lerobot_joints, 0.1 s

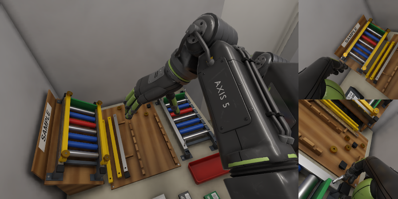R joints 24 63 -27 92 75 -54 -16, 496 -388 59, 0 0 -100, 90 44 0, 28, tips 15 25 124, 24 68 126, 6 68 126, -10 41 64, -22 40 57. L joints 124 32 -82 101 89 -97 69, 455 89 460, 0 0 -100, -100 0 0, 96, tips 15 12 123, 21 -106 124, 4 -106 125, -13 -107 122, -28 -104 102. Torso joints 464. Base. Camera 408 379 782, 14 -70 -70, -99 -13 -6
{"right_j1.pos": 24.0, "right_j2.pos": 62.9, "right_j3.pos": -26.9, "right_j4.pos": 91.7, "right_j5.pos": 74.9, "right_j6.pos": -54.5, "right_j7.pos": -15.6, "right_grip.pos": 30, "right_thumb_x.pos": 15.1, "right_thumb_y.pos": 24.8, "right_thumb_z.pos": 124.5, "right_index_x.pos": 23.5, "right_index_y.pos": 68.0, "right_index_z.pos": 125.5, "right_middle_x.pos": 6.4, "right_middle_y.pos": 68.5, "right_middle_z.pos": 125.6, "right_ring_x.pos": -9.6, "right_ring_y.pos": 40.8, "right_ring_z.pos": 63.9, "right_little_x.pos": -21.9, "right_little_y.pos": 39.6, "right_little_z.pos": 56.9, "left_j1.pos": 124.2, "left_j2.pos": 31.9, "left_j3.pos": -82.1, "left_j4.pos": 100.8, "left_j5.pos": 89.0, "left_j6.pos": -96.8, "left_j7.pos": 68.6, "left_grip.pos": 100, "left_thumb_x.pos": 15.1, "left_thumb_y.pos": 12.0, "left_thumb_z.pos": 123.1, "left_index_x.pos": 21.1, "left_index_y.pos": -105.6, "left_index_z.pos": 124.2, "left_middle_x.pos": 4.0, "left_middle_y.pos": -106.2, "left_middle_z.pos": 125.3, "left_ring_x.pos": -12.5, "left_ring_y.pos": -106.9, "left_ring_z.pos": 121.5, "left_little_x.pos": -28.1, "left_little_y.pos": -104.4, "left_little_z.pos": 102.2, "t1.pos": 463.7, "forward.pos": 0.0, "left.pos": 0.0, "turn_left.pos": 0.0}

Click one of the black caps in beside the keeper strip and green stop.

{"right_j1.pos": 24.3, "right_j2.pos": 63.2, "right_j3.pos": -26.8, "right_j4.pos": 91.9, "right_j5.pos": 75.2, "right_j6.pos": -54.8, "right_j7.pos": -15.5, "right_grip.pos": 30, "right_thumb_x.pos": 15.0, "right_thumb_y.pos": 24.2, "right_thumb_z.pos": 124.2, "right_index_x.pos": 23.5, "right_index_y.pos": 67.9, "right_index_z.pos": 125.5, "right_middle_x.pos": 6.4, "right_middle_y.pos": 68.1, "right_middle_z.pos": 125.6, "right_ring_x.pos": -9.6, "right_ring_y.pos": 40.7, "right_ring_z.pos": 64.9, "right_little_x.pos": -21.6, "right_little_y.pos": 39.8, "right_little_z.pos": 57.8, "left_j1.pos": 124.2, "left_j2.pos": 31.9, "left_j3.pos": -82.1, "left_j4.pos": 100.8, "left_j5.pos": 89.0, "left_j6.pos": -96.8, "left_j7.pos": 68.6, "left_grip.pos": 100, "left_thumb_x.pos": 15.1, "left_thumb_y.pos": 12.0, "left_thumb_z.pos": 123.1, "left_index_x.pos": 21.1, "left_index_y.pos": -105.6, "left_index_z.pos": 124.2, "left_middle_x.pos": 4.0, "left_middle_y.pos": -106.2, "left_middle_z.pos": 125.3, "left_ring_x.pos": -12.5, "left_ring_y.pos": -106.9, "left_ring_z.pos": 121.5, "left_little_x.pos": -28.1, "left_little_y.pos": -104.4, "left_little_z.pos": 102.2, "t1.pos": 463.8, "forward.pos": 0.0, "left.pos": -0.2, "turn_left.pos": 0.0}
